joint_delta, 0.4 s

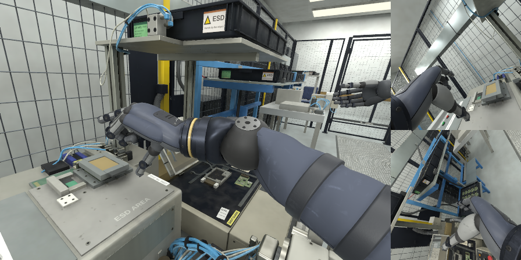R joints 36 13 -44 140 -2 -96 137, 496 2 1141, 58 80 -17, 72 -60 -36, 96, tips 15 -12 123, 21 106 124, 4 106 125, -13 107 122, -28 104 102. L joints -54 26 65 124 -11 -39 69, 232 723 1046, 35 68 -64, -29 -57 -77, 72, tips 15 12 123, 15 -105 124, 6 -44 75, -10 -40 66, -21 -39 60. Torso joints 713. Camera -99 648 1179, 94 -17 -30, -16 -99 5

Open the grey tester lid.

R500500500499500501500500 L652474418414334574515483t500489502i500510502m500500500r500500500l500500500
